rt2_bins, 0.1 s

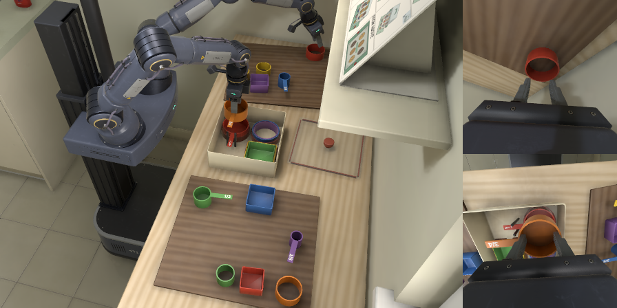R 438 13 134, 0 0 -100, -3 100 0, 56. L 670 547 89, 35 23 -91, -55 83 0, 38. Base. Camera 688 -1044 1143, -16 63 -76, 97 25 0

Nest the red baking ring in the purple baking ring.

0 128 128 119 128 128 126 117 128 129 120 128 128 128 166 128 128 128
